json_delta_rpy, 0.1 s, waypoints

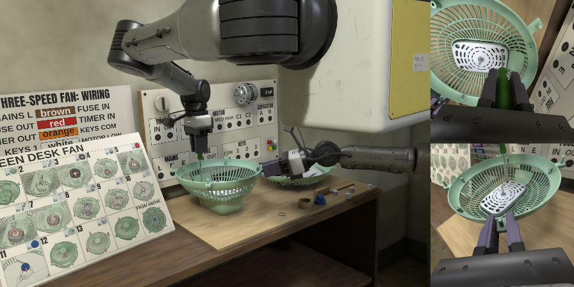R 405 -156 133, 74 62 -26, 64 -76 0, 16. L 576 -36 196, 0 0 -100, 99 -17 0, 19. Base. Camera -314 591 431, 77 -60 -20, -62 -78 -6

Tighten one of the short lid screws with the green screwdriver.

{"right": {"position": {"x": -0.3, "y": 0.1, "z": 0.0}, "rotation": {"roll": -0.8, "pitch": 0.1, "yaw": 0.3}, "grip": 0.09}, "left": {"position": {"x": 0.0, "y": 1.1, "z": -0.1}, "rotation": {"roll": 0.0, "pitch": 0.0, "yaw": 10.5}, "grip": 0.13}}
